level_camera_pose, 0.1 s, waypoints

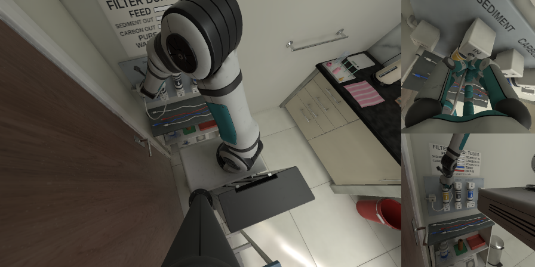R -253 611 566, -18 63 75, 97 24 4, 7, tips 0 -12 145, 10 -4 145, 4 8 144, -7 12 146, -12 -7 146. Base. Camera 1013, 0 93 36, 100 0 0
R437653391482563575597524504007t500500500i500500500m500500500r500500500l500500500 B500500500

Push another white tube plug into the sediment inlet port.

R436653393482563575597523503000t500503498i496502498m499496498r503493496l505504497
